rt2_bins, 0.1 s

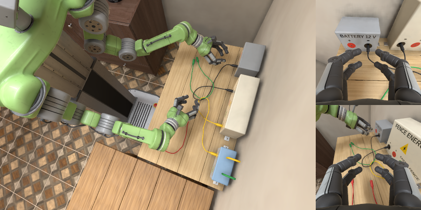R 528 31 1023, 21 84 -49, 97 -24 0, 32, tips 18 -24 147, 18 24 146, -18 24 146, -18 -24 146. L 603 330 958, 82 -1 -57, -1 -100 0, 31, tips 18 23 146, 18 -24 146, -18 -24 147, -18 23 146. Base. Camera 629 -198 1847, -28 20 -94, 92 34 -20

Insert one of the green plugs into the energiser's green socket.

0 121 139 120 130 127 136 190 128 128 128 128 128 128 128 128 128 128 128 128 128 128 128 128 128 128 191 128 128 128 128 128 128 128 128 128 128 128 128 128 128 128
